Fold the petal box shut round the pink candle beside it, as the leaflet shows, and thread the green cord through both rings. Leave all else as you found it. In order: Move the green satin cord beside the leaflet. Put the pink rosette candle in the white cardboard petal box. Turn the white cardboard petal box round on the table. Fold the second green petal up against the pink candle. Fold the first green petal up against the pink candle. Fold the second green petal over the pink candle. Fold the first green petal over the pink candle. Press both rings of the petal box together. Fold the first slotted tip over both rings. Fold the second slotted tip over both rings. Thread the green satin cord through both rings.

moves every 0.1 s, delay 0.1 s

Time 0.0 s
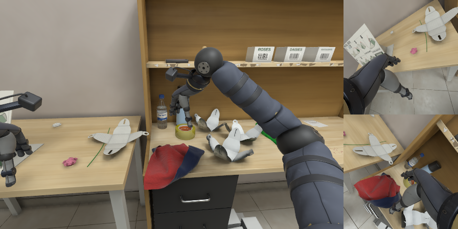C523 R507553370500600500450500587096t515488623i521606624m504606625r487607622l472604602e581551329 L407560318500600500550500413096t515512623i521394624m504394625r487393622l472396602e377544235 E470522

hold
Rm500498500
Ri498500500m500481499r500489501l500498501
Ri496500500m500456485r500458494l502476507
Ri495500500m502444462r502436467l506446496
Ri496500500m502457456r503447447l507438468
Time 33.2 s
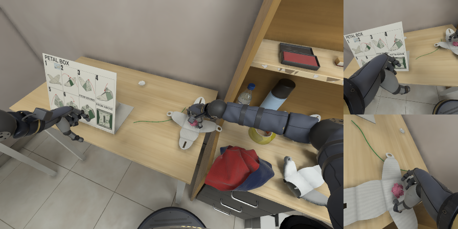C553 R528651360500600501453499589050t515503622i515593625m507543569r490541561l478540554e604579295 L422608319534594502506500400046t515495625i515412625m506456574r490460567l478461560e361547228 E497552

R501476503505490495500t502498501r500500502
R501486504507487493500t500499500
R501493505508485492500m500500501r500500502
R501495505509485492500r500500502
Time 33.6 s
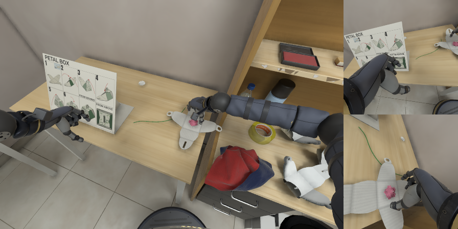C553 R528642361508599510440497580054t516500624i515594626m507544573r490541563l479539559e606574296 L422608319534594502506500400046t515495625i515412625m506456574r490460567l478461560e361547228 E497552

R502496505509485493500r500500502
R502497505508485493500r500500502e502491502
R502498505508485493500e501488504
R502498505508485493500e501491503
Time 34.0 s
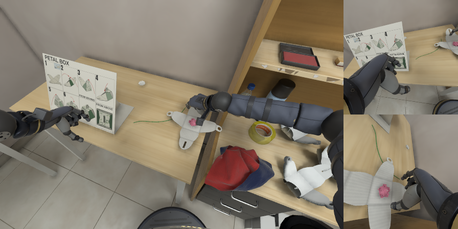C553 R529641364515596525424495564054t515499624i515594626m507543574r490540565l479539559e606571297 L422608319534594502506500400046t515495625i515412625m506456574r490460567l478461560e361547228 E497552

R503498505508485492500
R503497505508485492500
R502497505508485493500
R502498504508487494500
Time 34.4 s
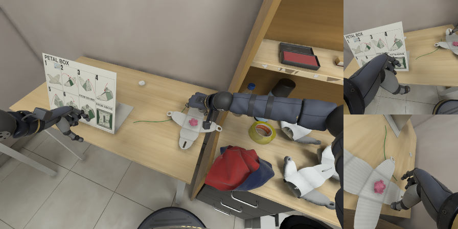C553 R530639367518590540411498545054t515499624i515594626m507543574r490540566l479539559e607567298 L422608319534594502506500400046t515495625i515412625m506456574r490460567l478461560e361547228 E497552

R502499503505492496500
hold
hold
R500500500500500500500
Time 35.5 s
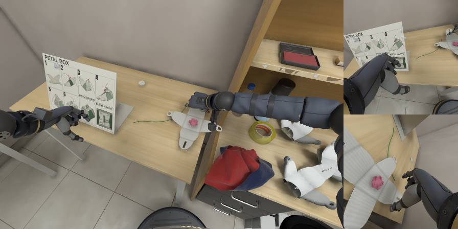C553 R531639368518587547407500536068t515490624i515604624m507543574r490540566l479539559e607566298 L422608319534594502506500400046t515495625i515412625m506456574r490460567l478461560e361547228 E497552

hold
hold
hold
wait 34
R502509505t500501500i500503499
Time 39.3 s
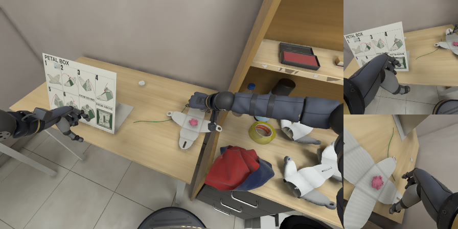C553 R531639368518587547407500536069t515488623i515601625m507543574r490540566l479539559e607566298 L422608319534594502506500400046t515495625i515412625m506456574r490460567l478461560e361547228 E497552

R503519510
R504524513
R505523513i500503499
R505521511
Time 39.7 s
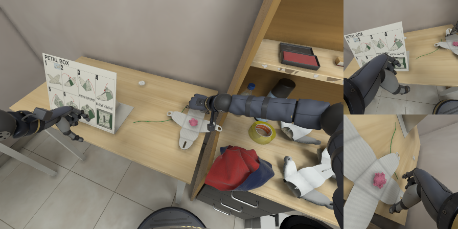C553 R533647373518587547407500536069t515489623i515602625m507543574r490540566l479539559e604570300 L422608319534594502506500400046t515495625i515412625m506456574r490460567l478461560e361547228 E497552

R504518509
R503515508
R502512507
R501507504
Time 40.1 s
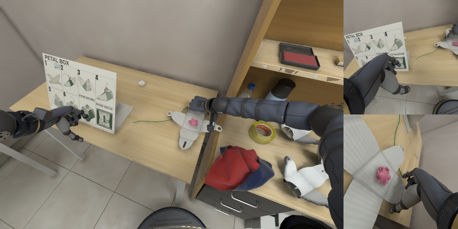C553 R534654377518587547407500536069t515489623i515604624m507543574r490540566l479539559e600573301 L422608319534594502506500400046t515495625i515412625m506456574r490460567l478461560e361547228 E497552

R501502501
hold
Rt500509501i500496501
Rt500510501i500495501
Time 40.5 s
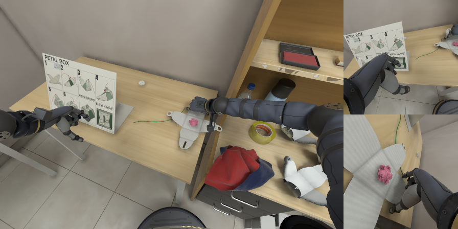C553 R534655377518587547407500536067t515490623i515602625m507543574r490540566l479539559e600573301 L422608319534594502506500400046t515495625i515412625m506456574r490460567l478461560e361547228 E497552

Ri500495501
Rt500503501i500501500
Rt500506501i500499500m500500499r500500499
Rt500508501m500500497r500500497l500500498
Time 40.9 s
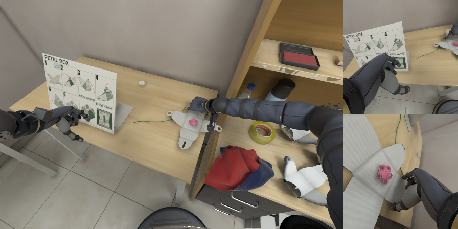C553 R534655377518587547407500536059t515497624i515598626m507543574r490540566l479539559e600573301 L422608319534594502506500400046t515495625i515412625m506456574r490460567l478461560e361547228 E497552

Ri500497501l501500497
Rm500500497r500500497
Rm500500497r500500497l501501497
Ri500496501m500500497
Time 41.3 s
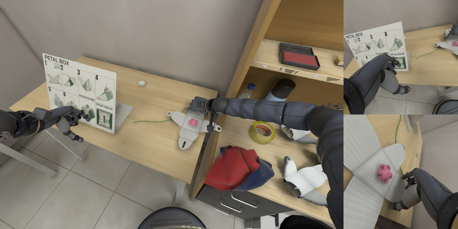C553 R534655377518587547407500536057t515499624i515599626m507544569r490540562l479539556e600573301 L422608319534594502506500400046t515495625i515412625m506456574r490460567l478461560e361547228 E497552

Rm500500497r500501498
Rr500501498l500501499
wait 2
R499500497499502500500
R497500493497505501500
R495500489495508502500
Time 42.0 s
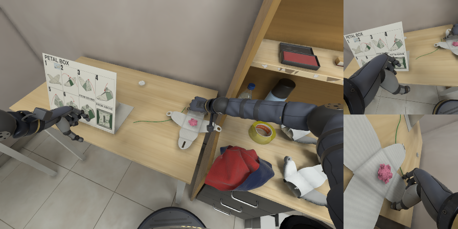C553 R534655376519587545407500538057t515499624i514598626m507544567r490541560l479540554e600574300 L422608319534594502506500400046t515495625i515412625m506456574r490460567l478461560e361547228 E497552

R495499487495510503500 L502501499501500500500
R495500485495512503500 L514504497505501497500
R495499485495513503500 L527508494510502494500
R495499485495513503500 L534510492512502493500
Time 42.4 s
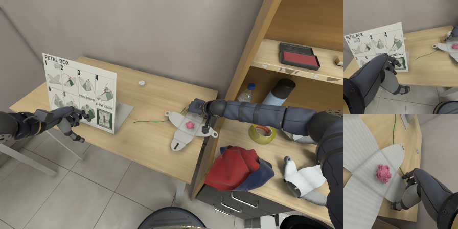C553 R532655370521591536414500552057t515499624i514598626m507544567r490541560l479540554e601578298 L426609318537593506505505400046t515495625i515412625m506456574r490460567l478461560e361548228 E497552

R495499485495513503500 L534511492512503492500
R495500484495512504500e501505496 L533511492512503492500
R495500485495512504500 L532511492512503493500
R495500484495513504500 L533510493513502493500
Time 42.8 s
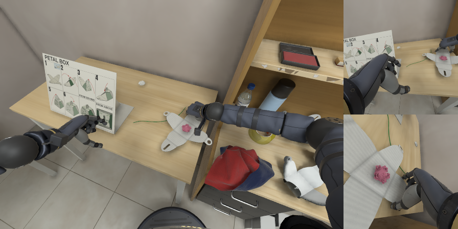C553 R530655363522594525425500567057t515499624i515598626m507544567r490541560l479540554e602581296 L441613315547586520502522402046t515495625i515412625m506456574r490460567l478461560e361552232 E497552

R494500482496514504500 L534510493513502492500
R494499481496514505500 L535510493513503492500
R494499481496514505500 L534511493513503492500
R494500481496514505500 L534512494513502492500
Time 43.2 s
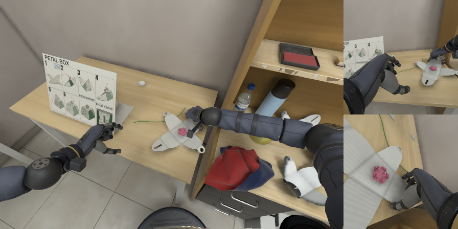C553 R527655355519597514441500580057t515499624i515598626m507544567r490541560l479540554e602586293 L456618313557575533502539408046t515495625i515412625m506456574r490460567l478461560e364564240 E497552

R493500480497515505500 L534513494513502493500
R493500479497515505500 L532515494511502494500
R493500479497515506500 L527518495508502495500
R493500479497515506500 L522519497506501497500
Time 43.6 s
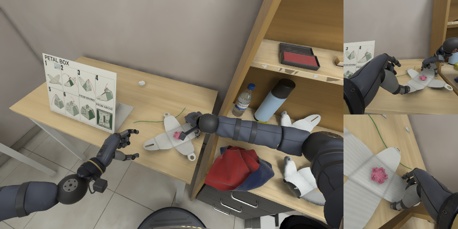C553 R524655346513599506460500591057t515499624i515598626m507544567r490541560l479540554e601591289 L470623311565563543504554416046t515495625i515412625m506456574r490460567l478461560e370581244 E497552

R492500478498515506500t499505501i501495501m500501499l500500499e496510494 L518519499504501498500
R491500478498515506500 L515519500
R491500478498515506500 L512519500
R492500480499513505500 L510519500
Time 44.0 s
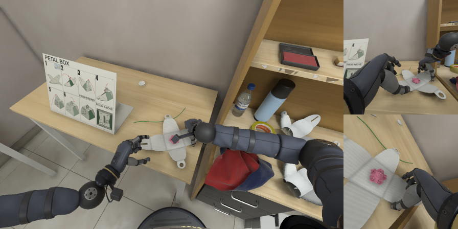C553 R521655337505600501481500598057t514499625i515598626m507544566r490541559l478540553e599596286 L477632310567559545505558418046t515495625i515412625m506456574r490460567l478461560e376591247 E497552

R493500484500510504500 L510519500
R496500491500507502500 L510519501
L510518501
L507513500500500500500
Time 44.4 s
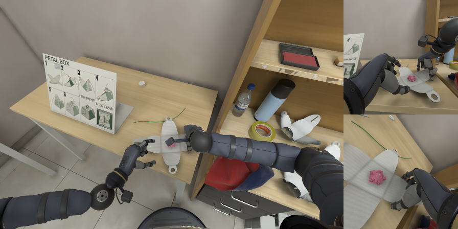C553 R518655331500600500495500600057t514499625i515598626m507545566r490541559l479540553e598600284 L481640311567559545505558418046t515495625i515412625m506456574r490460567l478461560e380597248 E497552

hold
Rt502505500
hold
L500500500
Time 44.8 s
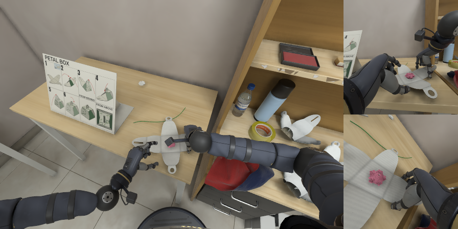C553 R518655331500600500495500600057t515499624i515598626m507545566r490541559l479540553e598600284 L483642310567559545505558418046t515495625i515412625m506456574r490460567l478461560e381598248 E497552

R500500500 L502508501
L506518501500499500500
L513519500500494500500
L520513500500489500500t500502500i500498500
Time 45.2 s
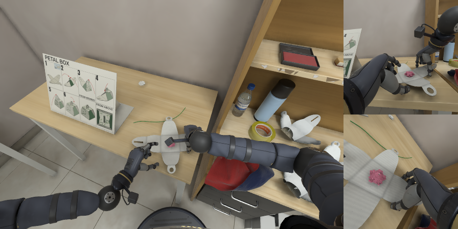C553 R518655331500600500494500600057t516499624i515598626m507545566r490541559l479540553e598600284 L484647311566559546506558418046t515495625i515412625m506456574r490460567l478461560e386603248 E497552

L519502506495488498500
L513491513490491495500t500503500i500497500
L505488516486494494500e503499513
L500490517483495494500
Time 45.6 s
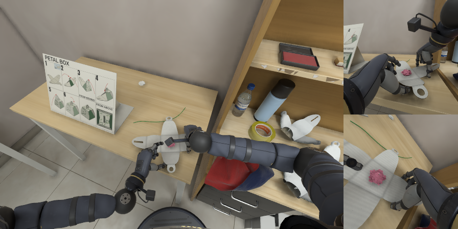C553 R518655331500600500494500600057t516499624i515598626m507545566r490541559l479540553e597600284 L491647315562560550521549415049t515497625i515409626m506456574r490460567l478461560e392608250 E497552

L498493517482495495500
L498495516482495496500t500502500i500498500
L497497515483494496500
L496499516483494496500t500503500i500497500
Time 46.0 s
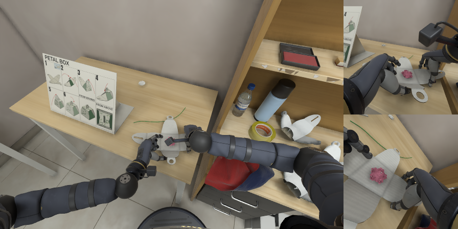C553 R518655331500600500495500600057t516499624i515598626m507545566r490541559l479540553e598600284 L490644321563567538530524408052t515499625i515408626m506456574r490460567l478461560e392606256 E497552

Rt499505501i500495501 L496501516484495495500t501503500i500497500e500491519
L496503517485496495500t501503500i500497500
L496504516486497495500t501505500i500496500
L496504516486497495500
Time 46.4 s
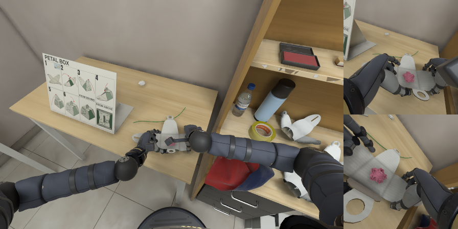C553 R518655331500600500495500600056t516499624i515598626m507545566r490541559l479540553e598600284 L489645327566570527537500407059t515504624i515404626m506456574r490460567l478461560e392602263 E497552

L496504515487497495500t501505500i500496500
L497505515489498496500
L498507513490500497500t500505498i500496499
L498507512491501497500t500502499i500498499
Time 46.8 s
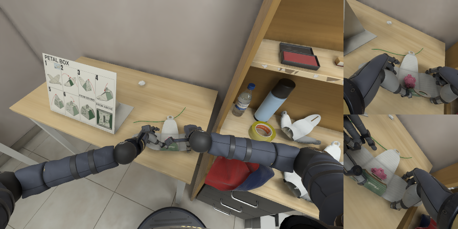C553 R518655331500600500495500600056t516500625i515598626m507545566r490541559l479540553e598600284 L488647333570569517540481410068t515510623i515399625m506456574r490460567l478461560e392599268 E497552

Rt498504500 L498507512492501497500t500505498i500496498
L498507512492500497500t501503499e502490513
L499505508494500498500
Rt499505500i501494501 Lt501499500
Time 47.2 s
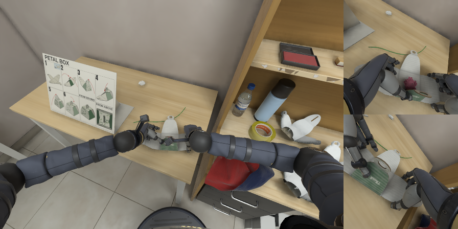C553 R518655331500600500495500600055t515501624i515597626m507545566r490541559l479540553e598600284 L487650338574567508538469413073t515516621i515399625m506456574r490460567l478461560e393595273 E497552

L500500500t501497501
Lt503495501
Lt503495502
Lt503494502
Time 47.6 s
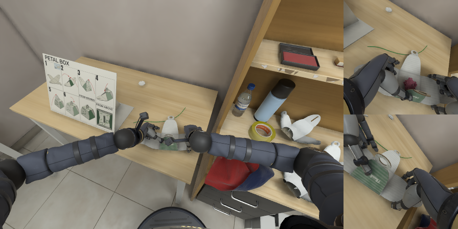C553 R518655331500600500495500600054t515501624i515597626m507545566r490541559l479540553e598600284 L487650338574567507537468413071t516514622i515399625m506456574r490460567l478461560e392595273 E497552

Lt501495502
Rt500503501i500496501 Lt502496501
Ri500497501m500499501l500500501
Ri500495501 Lt501499499
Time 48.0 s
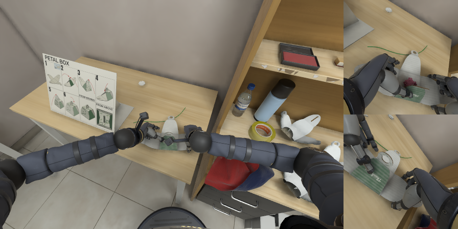C553 R518655331500600500495500600055t515501624i515597626m507545566r490541559l479540553e598600284 L487650338574567507537468413066t518509624i515399625m506456574r490460567l478461560e392595273 E497552

Rt500504500i501494501 Lt499499499
Lt500500499
Rl501500500 Lt501499500
Rt499505500i500494501m500501499 Lt502499501
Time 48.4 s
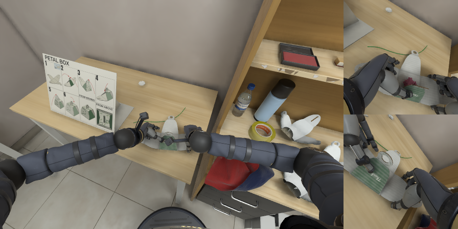C553 R518655331500600500495500600054t515501624i515596626m507544567r490541559l478540554e598600284 L487650338574567507537468413066t518509622i515399625m506456574r490460567l478461560e392595273 E497552

Rt500510501i500490502r500501499l500500499
Rt500511501i500488502m500501498r500501498l500501498 Lt499498501
Rt500511500i501487501m500500497 L501500502500502500500
Rt500511500m500500497r500501498l500501498 L501501505499504500500t498499500
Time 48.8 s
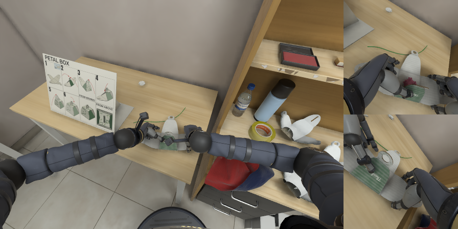C553 R518655331500600500495500600053t515502625i515596626m507545566r490542558l478541553e598600284 L487650338574567507537468413065t519508623i515399625m506456574r490460567l478461560e392595273 E497552

L501501507499505500500t499500499
Rt500509500i500492500 L501501507500505500500
Rt500507500i500495500r499501499 L501501507500505500500
Rt500504500i500498500 L501500507500505500500t501499501
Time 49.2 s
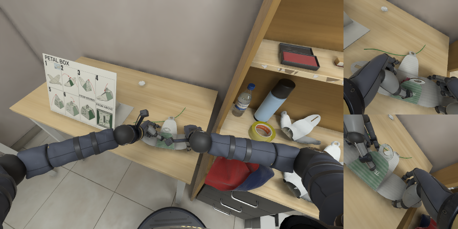C553 R518655331500600500495500600043t515508624i515589627m507545563r490543557l478542551e598600284 L487651341574567501531467411066t518508622i515399625m506456574r490460567l478461560e393592276 E497552

Rt500501500i501500500m500500501r500500501l501500501 L501500506500504500500
Rt500499500i501500500m500500503r500499502l501499502
Ri500501500m500499504r500498503l501499503 Lt500499500
Rt499499500m500499504r500498504l501499503
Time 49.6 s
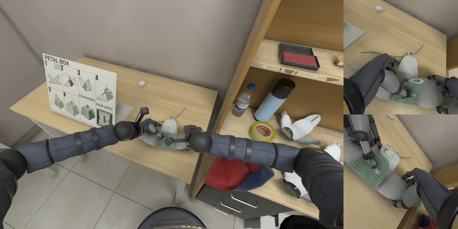C553 R518655331500600500495500600044t515508624i515591626m507544565r490543558l479541553e598600284 L488651342574567497527467410066t518508623i515399625m506456574r490460567l478461560e393591278 E497552

Ri500501500m500499504l500499503
Rm500500503r500499503
Rm500500503r500500502l500499502
Rr500500502
